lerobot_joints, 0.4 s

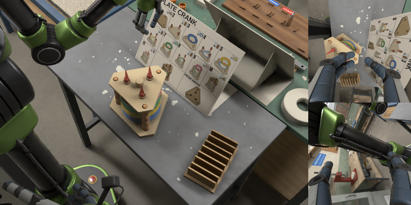R joints 57 9 128 20 115 -14, 122 -346 1420, -52 79 -32, 55 2 -84, 126, tips 0 -75 146, 12 74 147, -12 74 147. L joints -4 8 122 -16 -97 -160, 510 215 1173, -7 -2 -100, 92 39 -7, 22, tips 0 20 145, 12 -19 147, -12 -19 146. Torso joints 835. Base. Camera 228 -602 2019, 19 51 -84, 94 -35 0
{"right_j1.pos": 57.2, "right_j2.pos": 8.6, "right_j3.pos": 127.7, "right_j4.pos": 19.8, "right_j5.pos": 114.8, "right_j6.pos": -13.6, "right_grip.pos": 100, "right_thumb_x.pos": 0.0, "right_thumb_y.pos": -74.8, "right_thumb_z.pos": 145.6, "right_index_x.pos": 11.5, "right_index_y.pos": 73.6, "right_index_z.pos": 146.7, "right_middle_x.pos": -11.5, "right_middle_y.pos": 73.6, "right_middle_z.pos": 146.7, "left_j1.pos": -4.2, "left_j2.pos": 8.2, "left_j3.pos": 121.6, "left_j4.pos": -15.9, "left_j5.pos": -96.5, "left_j6.pos": -159.7, "left_grip.pos": 18, "left_thumb_x.pos": 0.0, "left_thumb_y.pos": 20.3, "left_thumb_z.pos": 145.4, "left_index_x.pos": 11.5, "left_index_y.pos": -19.5, "left_index_z.pos": 146.7, "left_middle_x.pos": -11.5, "left_middle_y.pos": -19.0, "left_middle_z.pos": 146.3, "t1.pos": 835.3, "forward.pos": 0.0, "left.pos": 0.0, "turn_left.pos": 0.0}

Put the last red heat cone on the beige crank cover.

{"done": true}
